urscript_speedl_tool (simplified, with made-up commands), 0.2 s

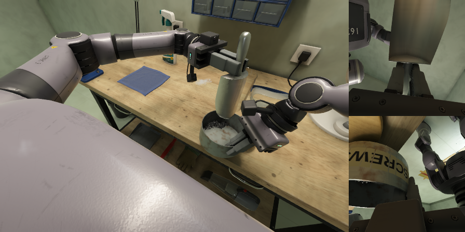R 159 352 191, -48 87 -5, 20 5 -98, 8. L 143 162 297, 58 -5 -81, 81 2 58, 17. Camera 442, 0 74 67, 100 0 0

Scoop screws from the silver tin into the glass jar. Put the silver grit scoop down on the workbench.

right: speedl(in_tool([0.000, 0.000, 0.000, 0.00, 0.00, 0.00]), a=5)
right: rq_move(255)
left: speedl(in_tool([0.106, 0.003, -0.006, 0.00, 0.00, 0.00]), a=5)
left: rq_move(255)
